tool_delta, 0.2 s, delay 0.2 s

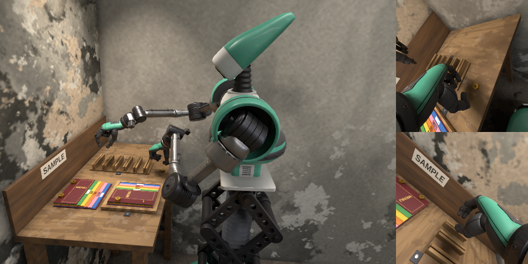R -414 501 1109, -33 94 -5, -93 -34 -13, 21, tips 15 29 125, 24 65 125, 6 65 125, -10 40 66, -21 39 60. L -147 586 1109, 0 100 0, 77 0 -63, 17, tips 17 -24 106, 17 -70 108, 6 -44 74, -10 -40 66, -21 -39 59. Base. Camera 1500, 2 35 94, 100 -6 0

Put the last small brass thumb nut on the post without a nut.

R500500500500500500501t500500500i500500500m500500500r500500500l500500500 L521495515501499485501t500500500i500500500m500500499r500500500l500500500 B500500500
